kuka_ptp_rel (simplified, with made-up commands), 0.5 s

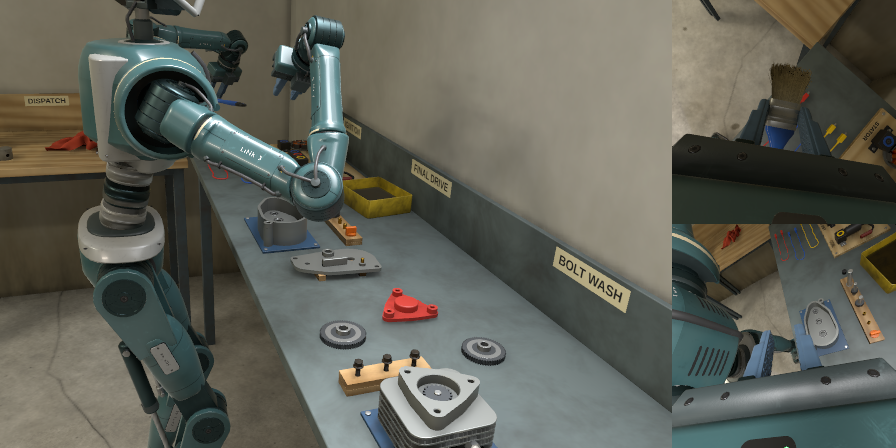R joints 61 40 -21 126 -63 92 5, 306 -86 390, -12 78 -61, 97 -5 -25, 28. L joints 14 102 -22 81 -105 97 103, 276 708 242, -31 40 -86, 87 48 -9, 38. Torso joints 457. Base. Camera -41 -1336 606, 33 87 -37, 94 -34 5

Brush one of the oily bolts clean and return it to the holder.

R: PTP_REL {A1 -0.95, A2 16.76, A3 -4.60, A4 -1.99, A5 1.48, A6 8.08, A7 10.12}
L: PTP_REL {A1 5.11, A2 3.40, A3 -3.23, A4 25.39, A5 8.70, A6 -0.65, A7 -13.42}
L: GRIP(27.7)
